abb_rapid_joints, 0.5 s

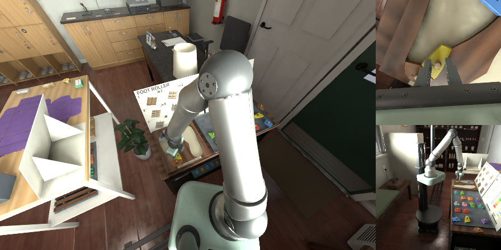R joints -31 31 19 132 -28 20 -1, 287 279 40, 0 1 -100, 96 -27 0, 25. Torso joints 492. Base. Head 10 54. Camera 5 162 734, 58 10 -81, 17 -99 0
MoveAbsJ [-31.4,31.3,18.9,131.8,-27.9,20.1,-0.5], vmax, fine, tool0;
g_MoveTo 25.2;
Set_torso [492.3];
Set_base [0.0,0.0,0.0];
Set_head [9.7,54.0];

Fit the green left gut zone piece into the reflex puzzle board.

MoveAbsJ [-20.4,25.1,24.9,132.2,-22.8,26.3,-9.4], vmax, fine, tool0;
Set_base [-0.1,0.2,0.0];
